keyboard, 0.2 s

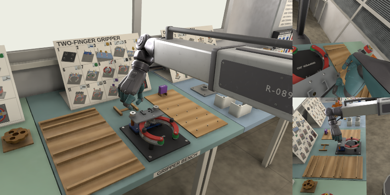R -26 416 682, 0 100 0, -49 0 -87, 13, tips 17 25 104, 17 71 105, 7 36 86, -8 31 78, -18 32 70. Base. Camera 510, 2 48 88, 100 -5 0

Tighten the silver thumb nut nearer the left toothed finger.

> a2 f8 s1 q10
